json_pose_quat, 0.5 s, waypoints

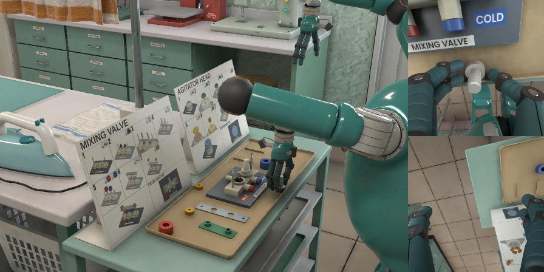R 453 -273 323, 0 0 -100, 0 100 0, 126, tips 0 -75 146, 12 74 147, -12 74 147. L 316 127 28, -1 3 -100, -2 -100 -3, 34, tips 0 26 145, 12 -25 147, -12 -25 146. Base. Camera -342 1385 798, 55 -73 -40, -80 -61 0
{"right": {"position": [0.453, -0.273, 0.323], "rotation": [0.002, 0.000, 1.000, 0.000], "gripper": 0.126, "thumb": [0.000, -0.075, 0.146], "index": [0.012, 0.074, 0.147], "middle": [-0.012, 0.074, 0.147]}, "left": {"position": [0.316, 0.127, 0.028], "rotation": [0.014, -1.000, 0.009, 0.003], "gripper": 0.034, "thumb": [0.000, 0.026, 0.145], "index": [0.012, -0.025, 0.147], "middle": [-0.012, -0.025, 0.146]}, "base": [0.000, 0.000, 0.000]}

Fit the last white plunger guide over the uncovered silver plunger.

{"right": {"position": [0.452, -0.274, 0.324], "rotation": [0.000, 0.000, 1.000, 0.000]}, "left": {"rotation": [0.018, -1.000, 0.009, -0.001], "gripper": 0.019, "thumb": [0.000, 0.018, 0.145], "index": [0.012, -0.017, 0.146], "middle": [-0.012, -0.018, 0.146]}}
